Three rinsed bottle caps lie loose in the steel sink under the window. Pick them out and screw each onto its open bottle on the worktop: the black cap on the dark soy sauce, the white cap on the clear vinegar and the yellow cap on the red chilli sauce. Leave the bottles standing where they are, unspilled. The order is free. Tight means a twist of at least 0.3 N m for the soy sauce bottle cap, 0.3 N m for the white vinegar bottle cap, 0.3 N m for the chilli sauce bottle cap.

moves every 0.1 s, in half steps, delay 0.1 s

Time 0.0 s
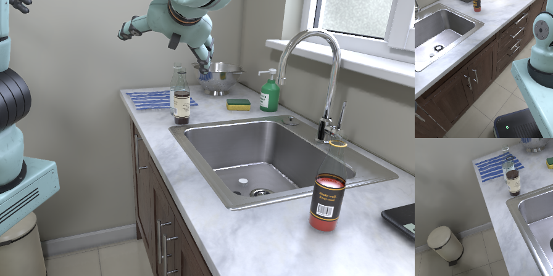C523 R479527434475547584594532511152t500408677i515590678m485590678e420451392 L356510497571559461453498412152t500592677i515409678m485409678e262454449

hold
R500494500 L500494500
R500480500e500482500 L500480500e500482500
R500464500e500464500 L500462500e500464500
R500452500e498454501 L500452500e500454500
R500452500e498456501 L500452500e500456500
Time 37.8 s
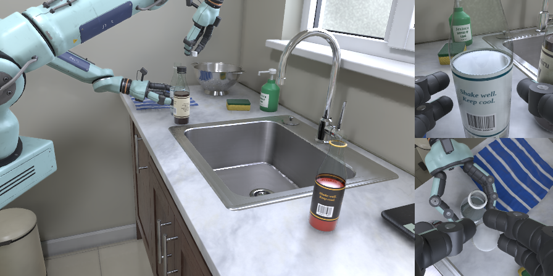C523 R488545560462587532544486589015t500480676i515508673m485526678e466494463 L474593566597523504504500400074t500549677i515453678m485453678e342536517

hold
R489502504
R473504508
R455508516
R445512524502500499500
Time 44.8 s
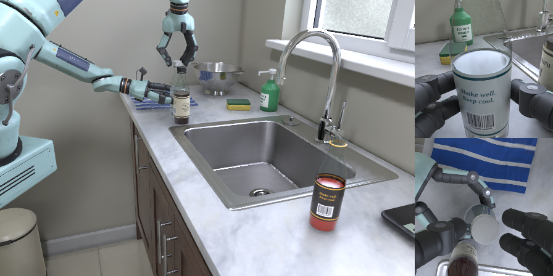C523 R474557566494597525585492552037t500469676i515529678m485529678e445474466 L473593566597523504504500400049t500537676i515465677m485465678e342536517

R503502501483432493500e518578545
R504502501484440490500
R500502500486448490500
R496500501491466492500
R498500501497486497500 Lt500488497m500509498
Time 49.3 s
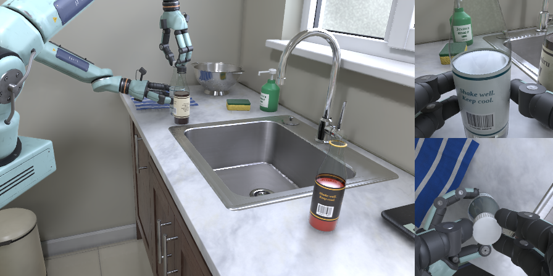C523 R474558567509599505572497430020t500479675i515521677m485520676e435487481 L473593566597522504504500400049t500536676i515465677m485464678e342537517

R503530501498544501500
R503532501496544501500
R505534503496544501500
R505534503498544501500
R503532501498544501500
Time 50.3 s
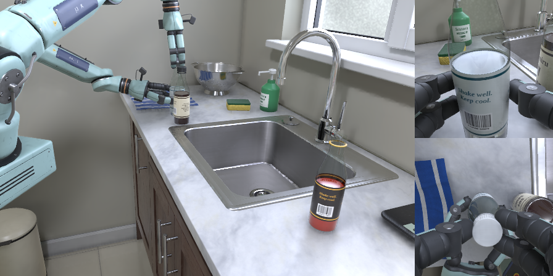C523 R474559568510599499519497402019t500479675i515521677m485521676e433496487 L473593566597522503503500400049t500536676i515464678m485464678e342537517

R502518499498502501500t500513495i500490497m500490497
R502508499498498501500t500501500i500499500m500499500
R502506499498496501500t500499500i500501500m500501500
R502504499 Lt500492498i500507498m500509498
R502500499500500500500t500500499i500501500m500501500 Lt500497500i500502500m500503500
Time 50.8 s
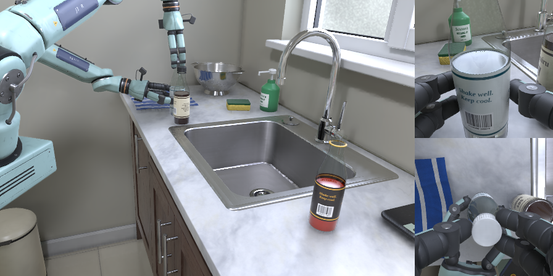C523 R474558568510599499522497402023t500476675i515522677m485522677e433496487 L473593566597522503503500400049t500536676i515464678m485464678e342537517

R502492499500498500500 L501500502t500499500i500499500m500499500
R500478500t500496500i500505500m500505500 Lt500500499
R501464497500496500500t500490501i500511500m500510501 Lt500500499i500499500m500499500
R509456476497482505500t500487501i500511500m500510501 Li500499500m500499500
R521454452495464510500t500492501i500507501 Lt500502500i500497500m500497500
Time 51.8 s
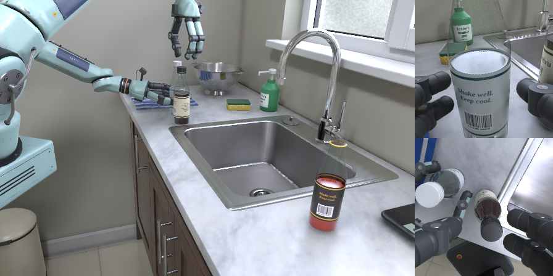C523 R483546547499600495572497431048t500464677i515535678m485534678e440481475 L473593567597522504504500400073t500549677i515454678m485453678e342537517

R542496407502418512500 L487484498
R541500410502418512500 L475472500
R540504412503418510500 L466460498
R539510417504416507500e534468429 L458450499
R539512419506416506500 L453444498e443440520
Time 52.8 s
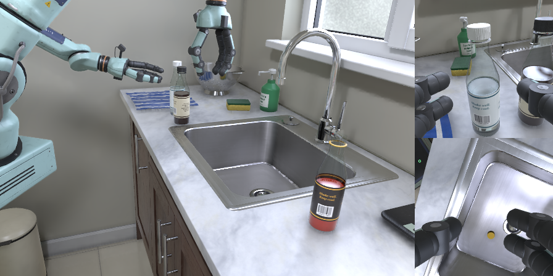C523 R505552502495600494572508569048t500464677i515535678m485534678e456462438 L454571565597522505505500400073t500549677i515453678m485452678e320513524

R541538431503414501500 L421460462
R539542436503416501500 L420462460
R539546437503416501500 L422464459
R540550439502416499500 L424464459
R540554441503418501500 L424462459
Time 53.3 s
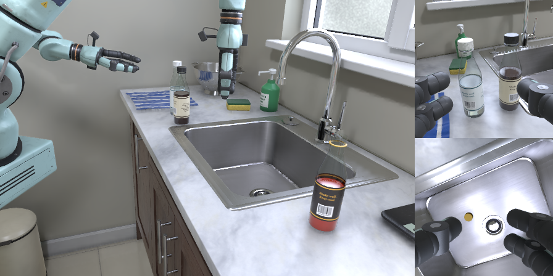C523 R516563485498600494503506600048t500464677i515535678m485534678e461462428 L433560555597523505505500400073t500549677i515453678m485452678e299497523

R539558444503418501500 L422462459
R540562448503418501500 L424464459
R539566450503418501500 L429466459
R538570453505418503500 L432468465
R539578456505424503500 L445474471
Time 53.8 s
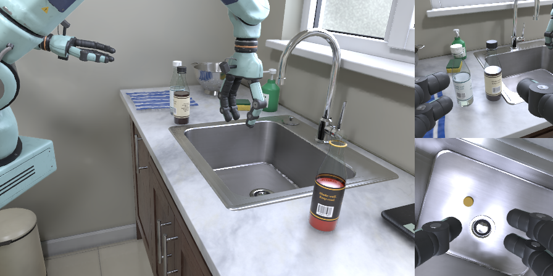C523 R526580471500600496434503575048t500464677i515535678m485534678e469466422 L413551544597523505505500400073t500549677i515453678m485452678e280483516

R537588463506430500500 L459478477
R533598477506448498500 L477488488
R530604489504468499500
R525606499502484499500
R522608504500492500500
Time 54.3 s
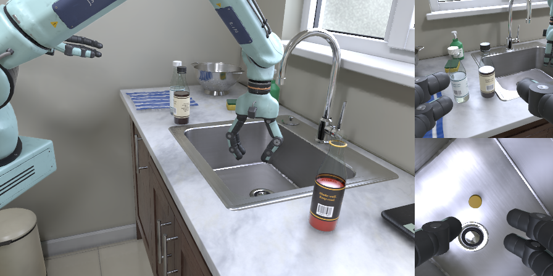C523 R535604464500600500407500536048t500464677i515535678m485534678e480479419 L406547540597523504505500400073t500549677i515453678m485452678e273477511

R520604504
R518598505
R514580506501500497500
R510560505
R505530503
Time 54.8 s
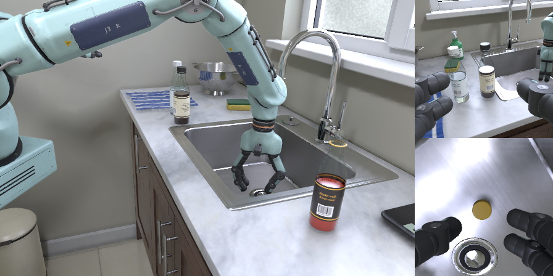C523 R540629466499600500406499534048t500464677i515535678m485534678e489498424 L406547540597523504504500400073t500549677i515453678m485452678e273477511

hold
hold
hold
R500514500
R500528500
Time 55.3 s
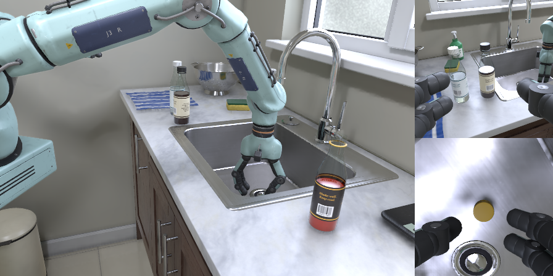C523 R540632466500600500406500534048t500464677i515535678m485534678e490501425 L406547540597522504504500400073t500549677i515453678m485452678e273477511

R501544497
R502550499
R499548498
R500538500t500502500i500498500m500499501
R502526499t500505500i500495500m500496500
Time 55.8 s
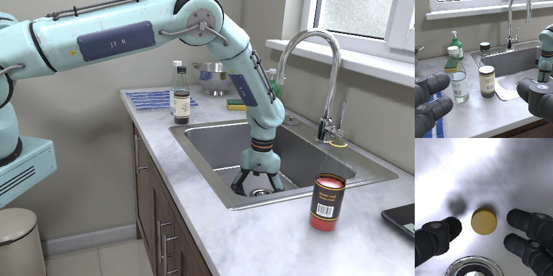C523 R541643466500600500406500534048t500464677i515535678m485534678e492509426 L406547540597522504504500400073t500549677i515453678m485452678e273477511

R500520500t500505500i500495500
Rt500505500i500495500m500495500
Rt500505500i500495500m500495500
Rt500505500i500495500
Rt500505500i500495500m500495500
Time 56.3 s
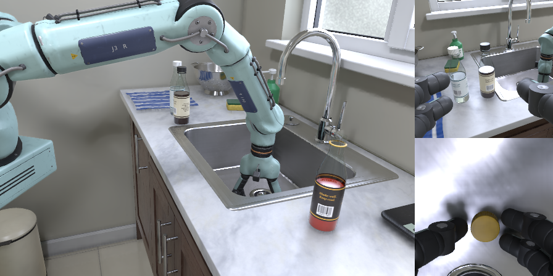C523 R541647466500600500406500534034t500471677i515527678m485528678e493513427 L406547540597522504504500400073t500549677i515453678m485452678e273477511

Rt500505500i500495500m500496500
Rt500505500i500495500m500495500
Rt500501500i500499500m500495500
Rt500499500m500495500
Rm500499500
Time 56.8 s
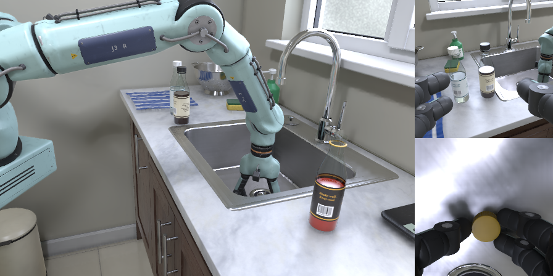C523 R541646466500600500406500534025t500475677i515524678m485522678e493513427 L406547540597522504504500400073t500549677i515453678m485452678e273477511

Rt500509497i500494498m500496498
Rt500516495i500489497m500492497
Rt500513496i500490497m500493498
Rt500512496i500489497m500492498
Rt500513495i500488496m500491497
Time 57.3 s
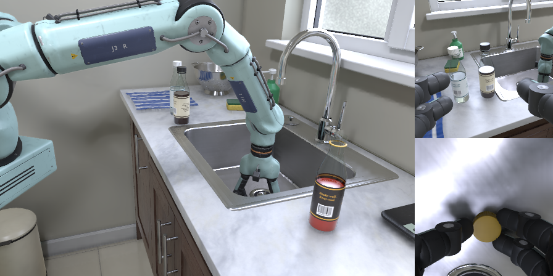C523 R541647466500600500406500534022t500478676i515523678m485521678e493513427 L406547540597522504504500400073t500549677i515453678m485452678e273477511

R500496500
R500484500
R500464500
R497438499
R493418498
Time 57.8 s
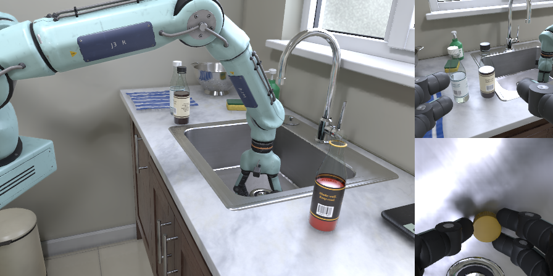C523 R541642466500600500406500534021t500478676i515523678m485521678e493510426 L406547540597522504504500400073t500549677i515453678m485452678e273477511

R491400497
R488392495t500514495i500487496m500489497
R486390496t500516494i500485495m500488496
R484390497t500518493i500484495m500487495
R484390497
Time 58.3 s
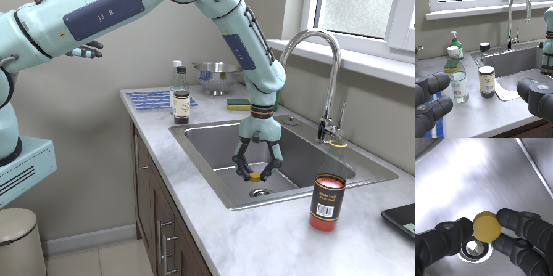C523 R538615464501600500406500534021t500478676i515523678m485520678e486490422 L406547540597522504504500400073t500549677i515453678m485452678e273477511

R486390494
R491390486499504503500
R499392475499510503500
R509398462500514500500
R517404448500518500500
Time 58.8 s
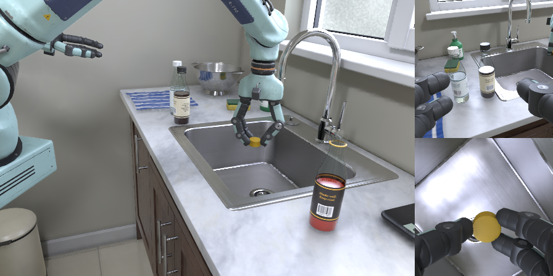C523 R536586461500600500408500538021t500478676i515522678m485520677e476472415 L406547540597522504504500400073t500549677i515453678m485452678e273477511

R525412438499524503500
R532418434499528503500
R537424430500528500500
R538426427500528500500
R539428423498530501500
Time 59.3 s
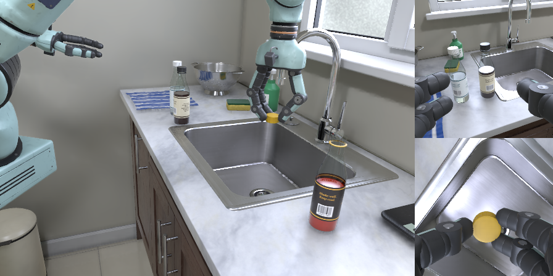C523 R543564444500600500418500558021t500478676i515522678m485520677e469463408 L406547540597522504504500400073t500549677i515453678m485452678e273477511

R540434420498530501500
R543444415500530500500
R543452411500532500500
R546464406500532500500e521520474
R548476405500530500500
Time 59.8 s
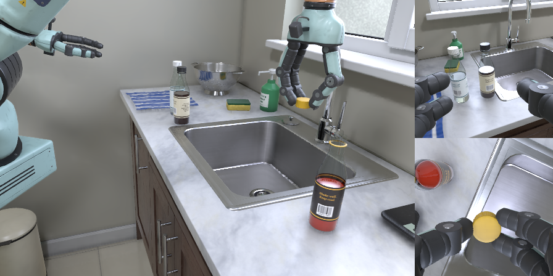C523 R554548422500600500438500579021t500478676i515522678m485520677e468463402 L406547540597522504504500400073t500549677i515453678m485452678e273477511

R547488403500528500500
R545494408498526501500
R536498428498522501500
R526500450500516500500
R513500475499508498500
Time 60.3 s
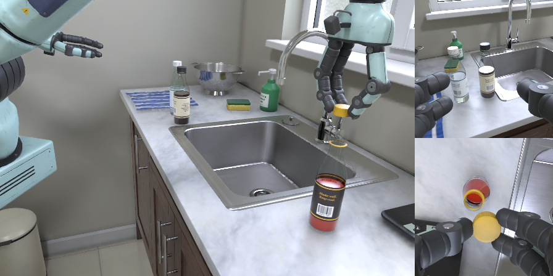C523 R566546399499600500458500591021t500478676i515522678m485520677e476472396 L406547540597522504504500400073t500549677i515453678m485452678e273477511

R503500491
hold
hold
R492508494
R484516488
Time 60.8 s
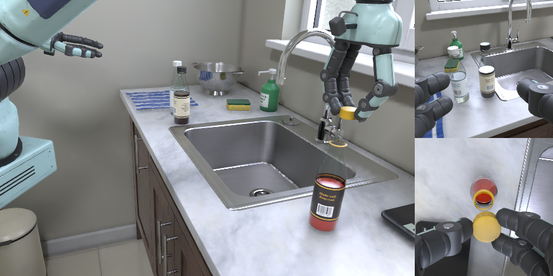C523 R567546397500600500460500592021t500478676i515522678m485520677e478473396 L406547540597522504504500400073t500549677i515453678m485452678e273477511

R479524488
R484530488
R491528492
R497524497
R498520501
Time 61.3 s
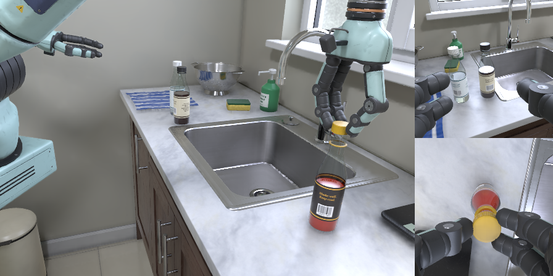C523 R563552394500600500460500592021t500478676i515522678m485520677e475470394 L406547540597522504504500400073t500549677i515453678m485452678e273477511

R499518503
R500514500
R500510500
R500506500
hold
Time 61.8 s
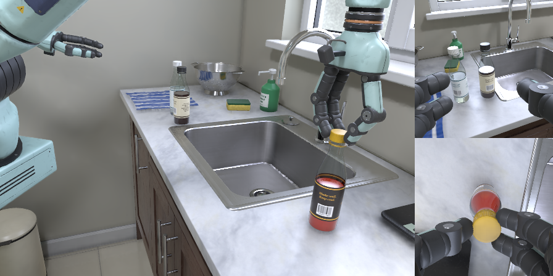C523 R563556395500600500460500592020t500478676i515522678m485520677e475471394 L406547540597522504504500400073t500549677i515453678m485452678e273477511

hold
hold
hold
R500512500t500521491i500481493m500485495
R500520500500504500500t500526488i500478491m500482493
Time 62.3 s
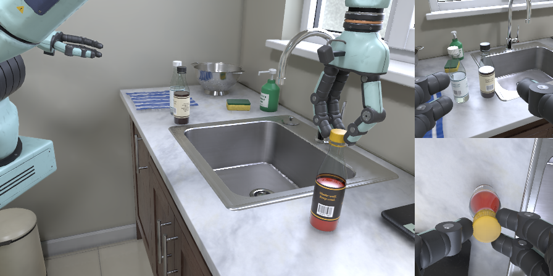C523 R563556395500600500460500592020t500478676i515522678m485519677e475471394 L406547540597522504504500400073t500549677i515453678m485452678e273477511

R497522499501526502500t500527488i500477491m500482493
R497522499501550502500
R498522501501570502500t500527487i500479492m500482493
R496522501499582503500
R494522502499588503500
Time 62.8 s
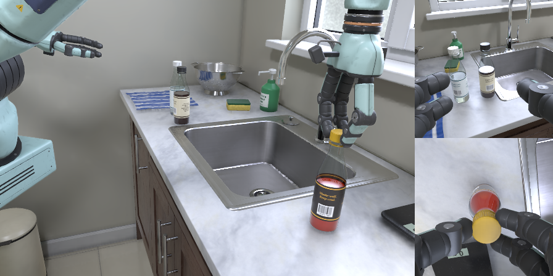C523 R563557394501600500497500600019t500479676i515522677m485519676e475471395 L406547540597522504504500400073t500549677i515453678m485452678e273477511

R496522501501590502500
R496522501501590502500
R496522501499588503500
R497522503499588503500
R497522505499590503500
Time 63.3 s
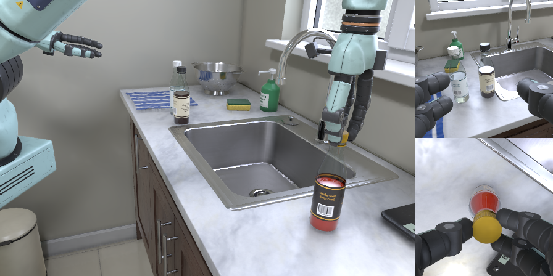C523 R562557395501600500570499572019t500479675i515522677m485519676e475470398 L406547540597522504504500400073t500549677i515453678m485452678e273477511

R497522505501592502500
R497522505501592502500
R497522505501592504500
R500522506501592504500
R500522506501594504500
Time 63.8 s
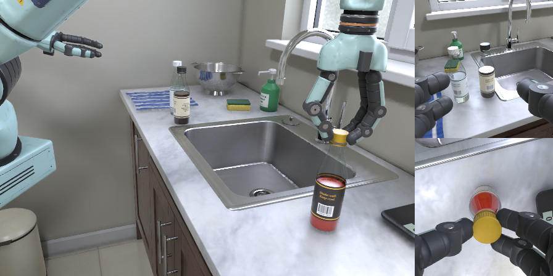C523 R562557395501600500600499498019t500479675i515522677m485519676e475469401 L405547540597522504504500400073t500549677i515453678m485452678e273477511

R500522506499594504500
R500522506499592504500
R502522506501592502500
R502522506501592502500
R501522504501592502500e508510512
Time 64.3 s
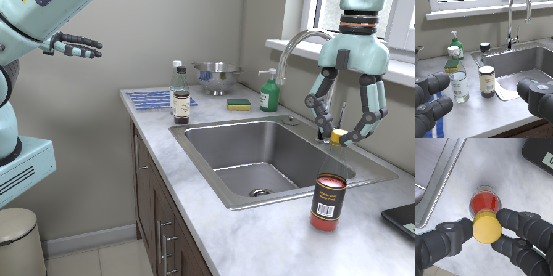C523 R562557396501600500565499424019t500479675i515522677m485519676e475470406 L405547540597522504504500400073t500549677i515453678m485452678e273477511

R503522503501592504500
R504524505501594504500
R504528505501596502500
R503532503501596502500
R505534503503594503500
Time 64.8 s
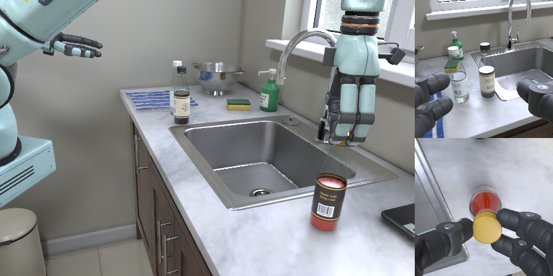C523 R563558396501600499486499401019t500479675i515522677m485519676e476472410 L405547540597522504504500400073t500549677i515453678m485452678e273477511

R505538503503588503500
R504540501501578504500
R503540501501566502500
R504542501501554502500
R502544499501548504500
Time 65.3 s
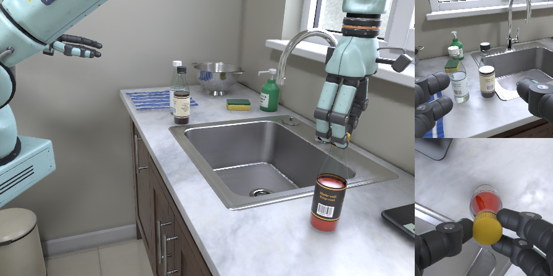C523 R563558396501600500426500433019t500479675i515522677m485519676e478475414 L405547540597522504504500400073t500549677i515453678m485452678e273477511

R502546499501544504500
R504542499501544502500
R502538499501544502500
R502542499499544504500
R502542499501544504500
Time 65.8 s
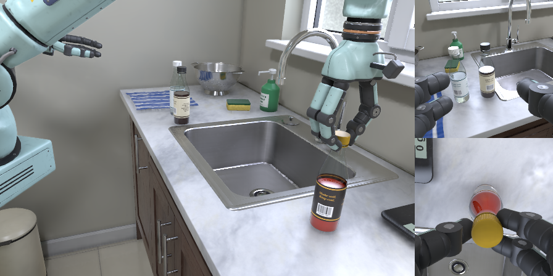C523 R563560396500600500406500467018t500479675i515523677m485518675e479477417 L405547540597522504504500400073t500549677i515453678m485452678e273477511

R502542499501542502500
R500540500501536502500
R502522499500526500500t500521490i500478492m500488496
R498516501500514500500
hold
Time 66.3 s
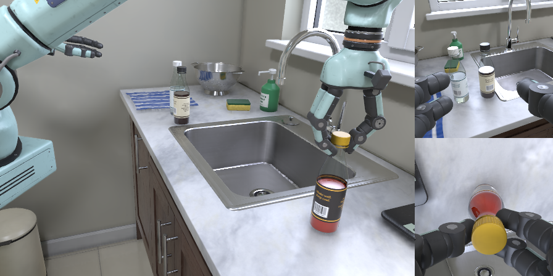C523 R563563395499600500400499496011t500483673i515522677m485511674e480480419 L406547540597522504504500400073t500549677i515453678m485452678e273477511

R501518502501502502500
hold
hold
R500512500502498499500t500514494i500485496m500494498
R499508498502496499500t500503499i500496500m500498500
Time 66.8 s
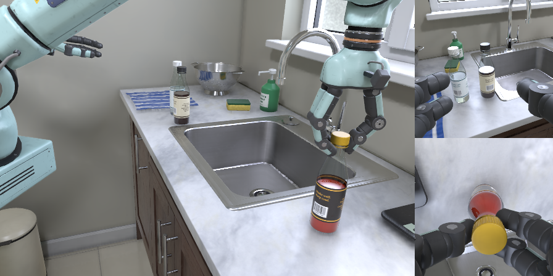C523 R563563395499600499400499497011t500483673i515522677m485511674e480480419 L406547540597522504504500400073t500549677i515453678m485452678e273477511

R499506498502494499500t500499500i500500501m500501500
R499504496i500501500 L502500499
R499500496499496498500
R499496496499494498500i500498499
R499494496t500499500i500500499m500503500
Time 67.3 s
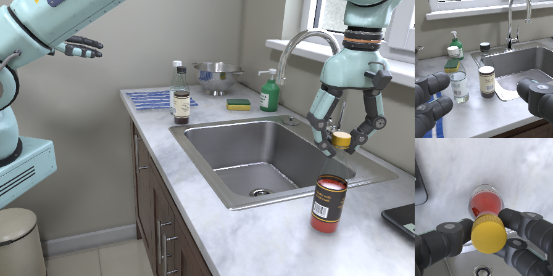C523 R563563395499600500400499492015t500481674i515525678m485512674e480479419 L406547540597522504504500400073t500549677i515453678m485452678e273477511

Rt500494500i500505499m500509501
Rt500486502i500511500m500519503
Rt500486502
Rt500491502i500505501m500512503
hold
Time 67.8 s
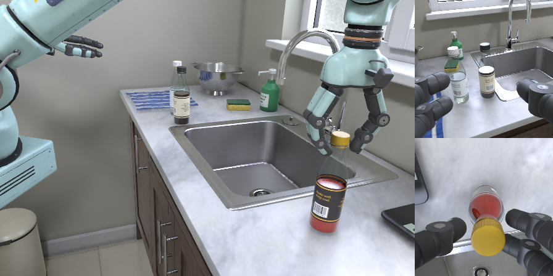C523 R563563394500600500400500491041t500467676i515534677m485529677e479478418 L406547540597522504504500400073t500549677i515453678m485452678e273477511

Ri500499501
hold
R498490501i500499500m500501500
R500478500
R500472500
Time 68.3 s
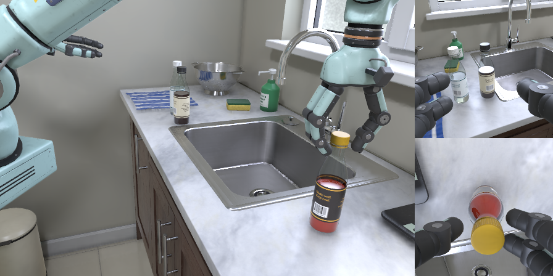C523 R563561394500600500400500491045t500466676i515533678m485533678e479478418 L406547540597522504504500400073t500549677i515453678m485452678e273477511

R500474500t500501500i500498500m500498500
R500484500500490500500t500502500m500498500
R501494502500476500500t500507499i500495499m500495499
R499500503498452501500t500501500i500499500m500499500
R499500503496430499500
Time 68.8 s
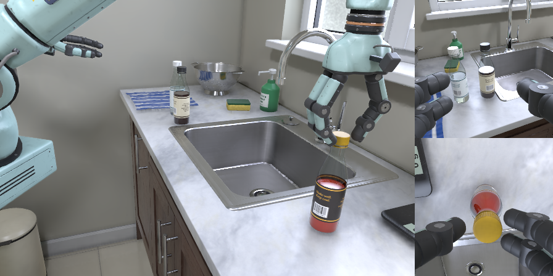C523 R563557394500600500402500479038t500470676i515530678m485530678e478476417 L406547540597522504504500400073t500549677i515453678m485452678e273477511

R499500503493418498500
R497498503493416498500
R495498504492416496500
R495498504489416493500
R494498502490416488500
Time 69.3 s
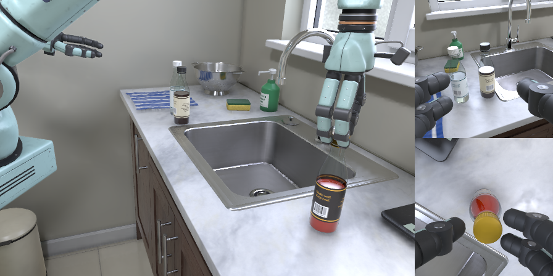C523 R563557395504600495442498418040t500468676i515531678m485530678e475471415 L406547540597522504504500400073t500549677i515453678m485452678e273477511

R494498502489416487500
R493498498491418484500
R493500498494418481500
R492500496497424478500
R492498496500432479500
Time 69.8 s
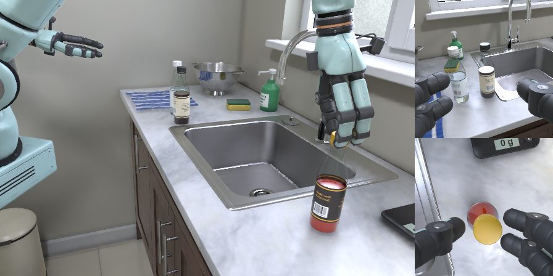C523 R562557395523597497514494401040t500468676i515531678m485530678e464459408 L406547540597522504504500400073t500549677i515453678m485452678e273477511

R494498495500440481500
R496500495501448483500
R499500496502464487500
R499500498
hold
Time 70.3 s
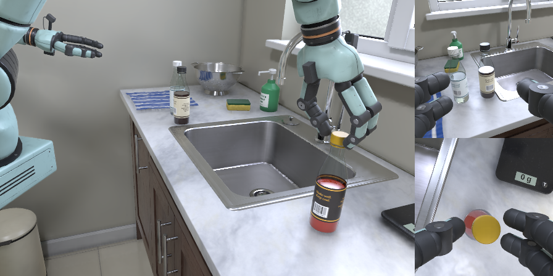C523 R561556394536593511554489417040t500468676i515531678m485530678e457454398 L406547540597522504504500400073t500549677i515453678m485452678e273477511

hold
hold
R497498499t500503500i500497500m500497500
R497496499t500504500i500495500m500496500
Rt500504500m500495500
Rt500504500i500495500m500496500
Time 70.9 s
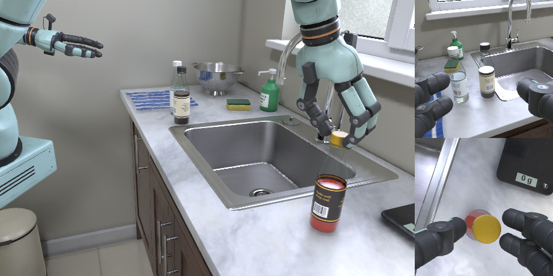C523 R561556394536593511554489417036t500470676i515528678m485528678e457453398 L406547540597522504504500400073t500549677i515453678m485452678e273477511

Rt500504500i500496500m500496500
Rt500506499i500495499m500496499
Rt500500501i500499500m500499500
Rt500502500i500498500m500497500
R500504500t500499500i500496500m500501500
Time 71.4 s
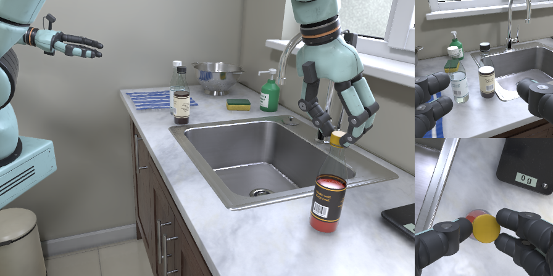C523 R561556394536593511554489417025t500476676i515523678m485524678e457453398 L406547540597522504504500400073t500549677i515453678m485452678e273477511

R498508501m500501500
R498510501t500505498i500497499m500496499
R499512503t500517494i500490496m500487496
R499512503t500526489i500482493m500480493
R497512503t500527488i500479492m500479492
